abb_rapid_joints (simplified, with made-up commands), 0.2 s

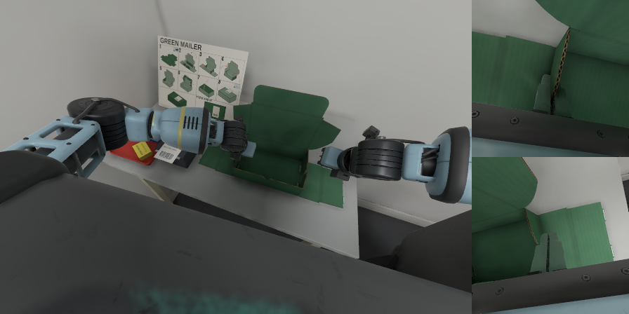R joints 122 41 -123 119 50 -56 100, 507 -175 114, 51 9 -86, -5 -99 -13, 1. L joints 92 29 -98 97 47 -68 76, 541 107 20, 41 -3 -91, -6 -100 0, 3. Torso joints 457. Base. Head 16 55. Camera 150 20 562, 55 16 -82, 28 -96 0
T_ROB_R: MoveAbsJ [121.7,41.2,-123.2,119.4,49.8,-55.9,100.0], v10, fine, tool0;
T_ROB_R: g_MoveTo 1.0;
T_ROB_L: MoveAbsJ [92.1,28.5,-98.3,96.7,47.1,-67.5,75.9], v10, fine, tool0;
T_ROB_L: g_MoveTo 2.5;
Set_torso [456.9];
Set_base [0.0,0.0,0.0];
Set_head [16.1,54.9];

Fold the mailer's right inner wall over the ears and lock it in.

T_ROB_R: MoveAbsJ [121.6,51.3,-124.5,121.3,46.1,-50.3,95.6], v300, fine, tool0;
T_ROB_R: g_MoveTo 0.0;
T_ROB_L: MoveAbsJ [90.4,30.5,-97.0,96.0,48.6,-62.6,74.5], v40, fine, tool0;
T_ROB_L: g_MoveTo 0.0;
Set_base [0.1,0.1,0.0];
